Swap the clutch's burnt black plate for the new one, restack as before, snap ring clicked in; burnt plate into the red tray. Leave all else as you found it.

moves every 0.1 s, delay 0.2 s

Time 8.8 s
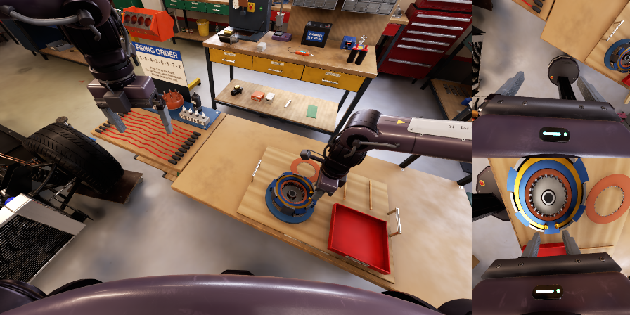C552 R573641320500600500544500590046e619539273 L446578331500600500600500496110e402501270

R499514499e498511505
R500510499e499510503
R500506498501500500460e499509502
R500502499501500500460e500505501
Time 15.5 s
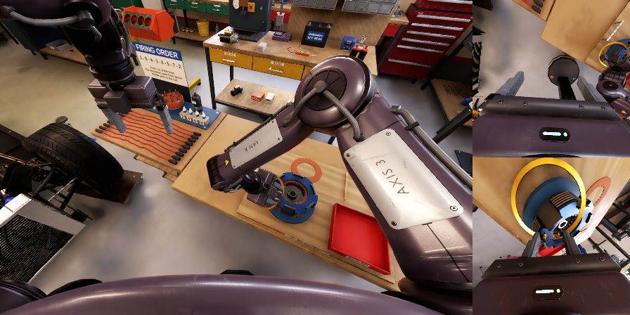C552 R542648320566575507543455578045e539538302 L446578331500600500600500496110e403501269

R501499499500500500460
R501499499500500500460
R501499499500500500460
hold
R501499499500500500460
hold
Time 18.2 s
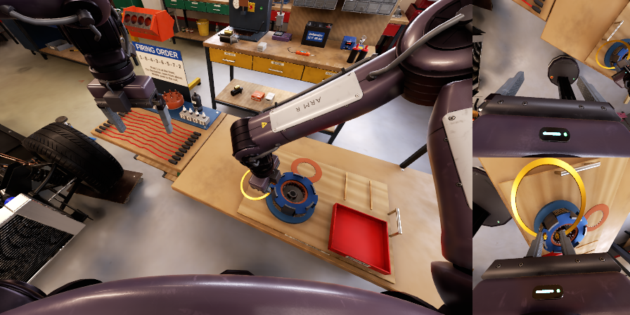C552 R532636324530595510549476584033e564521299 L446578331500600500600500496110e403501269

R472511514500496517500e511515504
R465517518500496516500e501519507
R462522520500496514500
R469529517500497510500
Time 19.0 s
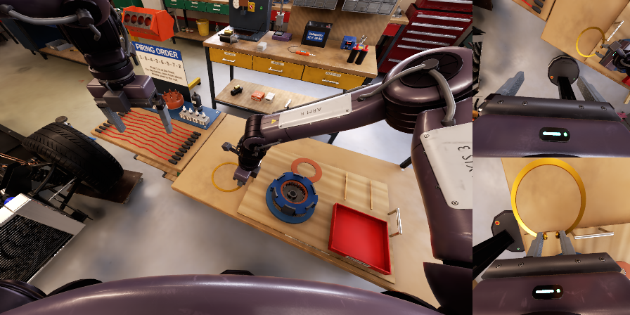C552 R508652338487599509546498589033e571539304 L446578331500600500600500496110e403501269

R500525498e498528502
R501515499
R502509499
R501504499
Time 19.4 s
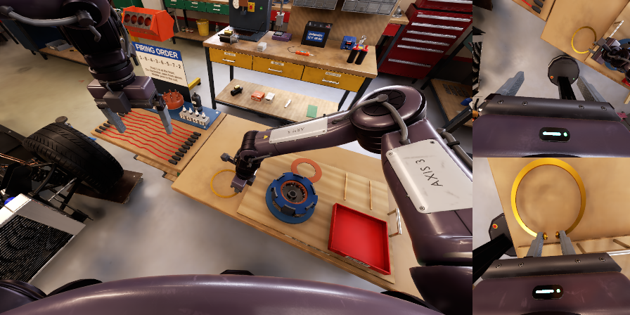C552 R506668339487599509546498589033e568554306 L446578331500600500600500496110e403501269

hold
hold
hold
R501501499
R501504499
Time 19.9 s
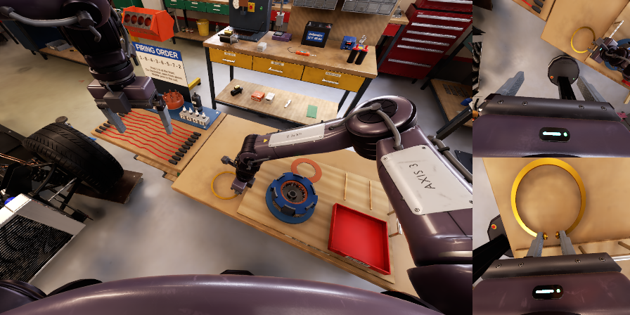C552 R506670339487599509546498589033e568555306 L446578331500600500600500496110e403501269

R501506499
R501505498
R501503498
hold
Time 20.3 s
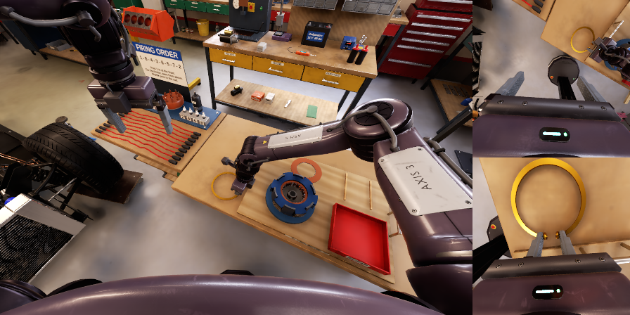C552 R506673339487599509546498589033e567556306 L446578331500600500600500496110e403501269

hold
R501500499500500500513
hold
hold
hold
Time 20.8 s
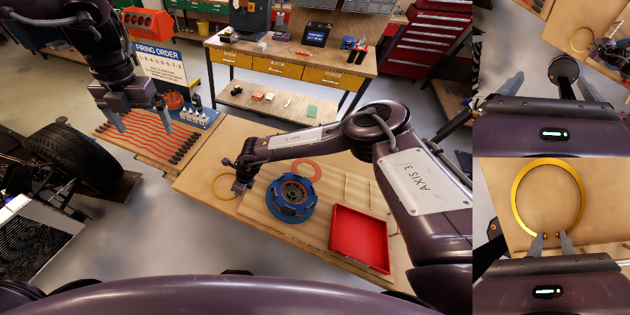C552 R506673339486599509546498589033e567557306 L446578331500600500600500496110e403501269

R500498499
R501493499
R501485499
R501473498
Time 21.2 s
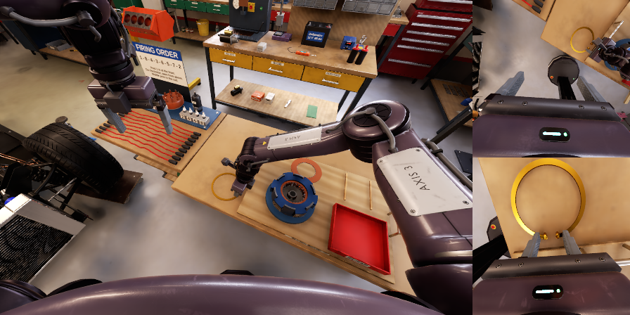C552 R506673339487599509546498589046e567557306 L446578331500600500600500496110e403501269

R503463498e509474498
R511458497499499499500
R521459494498499497505
R532466492497499497500
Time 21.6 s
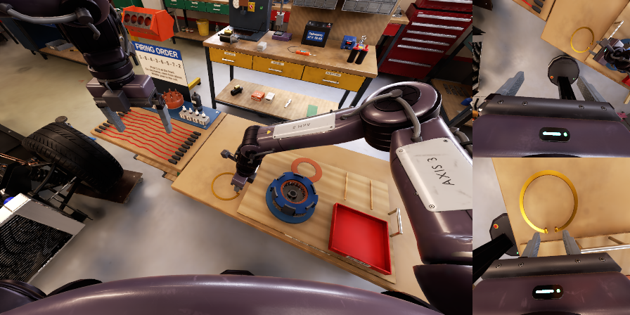C552 R507659339487599509545498589046e570548305 L446577331500600500600500496110e403500269

R541477490497499496500
R547487489498500496500e528484489
R549493488498499497500e527487488
R549496488497499497500e531497486
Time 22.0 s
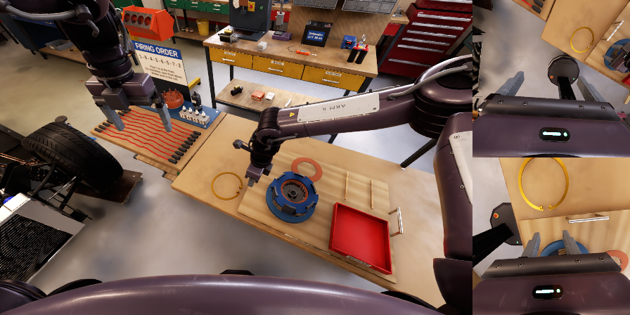C552 R521646336492600505544499590047e581537301 L446577331500600500600500496110e403501269

R549498488497499496500e532505485
R547498489498499496500e531508484
R544499490498500496500e529510484
R536502490
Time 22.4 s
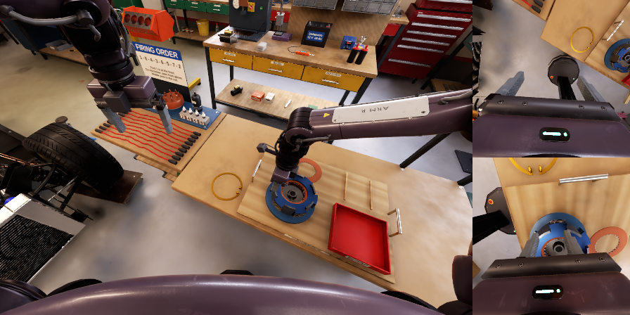C552 R543645331497600502543500590051e596536294 L446578331500600500600500496110e403501269

R527504493
R516505496e511509493
R507505498e505511498
R503503498e500507501
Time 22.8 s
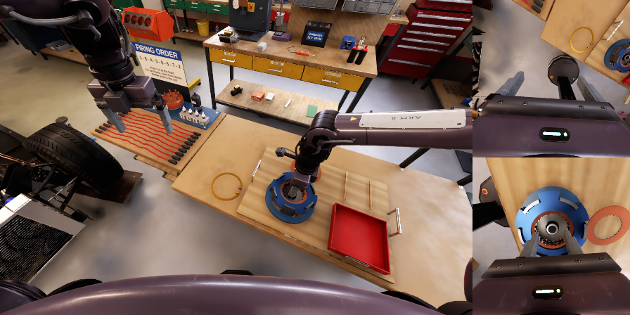C552 R557647327499600500543500590051e606539287 L446578331500600500600500496110e402501269

hold
hold
hold
hold
hold
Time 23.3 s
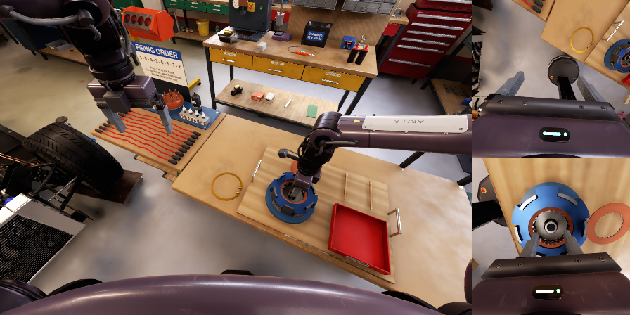C552 R559648327500600500543500590051e609541286 L446578331500600500600500496110e403501269

R499500499
hold
R499499499
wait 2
R500504499
R501510499
R501517498
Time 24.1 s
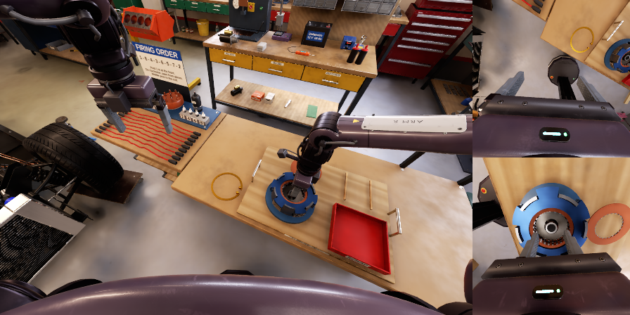C552 R558648327500600500543500590051e608542286 L446578331500600500600500496110e403501269

R501520499
R500517499
R500510499
R500505499
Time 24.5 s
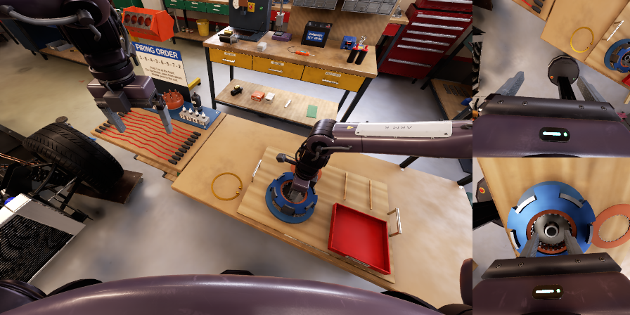C552 R558655327500600500543500590051e608545288 L446578331500600500600500496110e403501269

R500502498500500500522
R500501498
hold
R500500499
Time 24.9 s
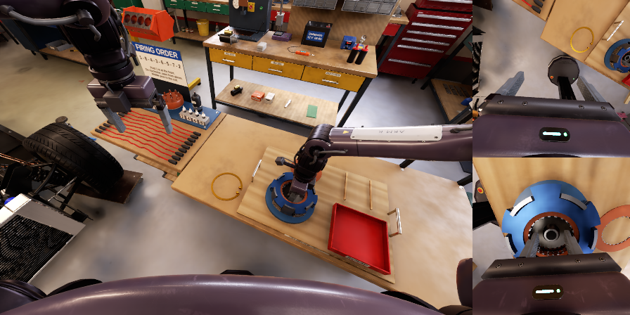C552 R558658327500600500543500590051e607547288 L446578331500600500600500496110e403501269

hold
hold
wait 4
R500495499
R500490499
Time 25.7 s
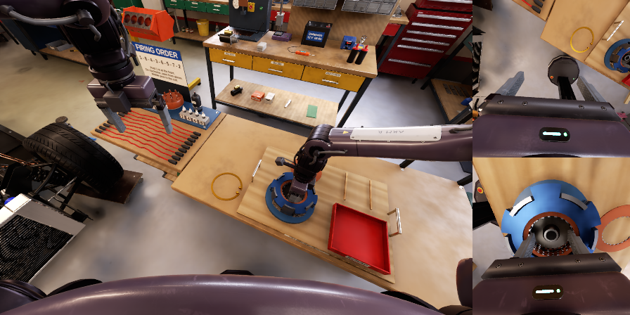C552 R558658327500600500543500590066e607547288 L446578331500600500600500496110e403501269

R499479499
R499469499
R501468500e504483494
R505473500e502485495
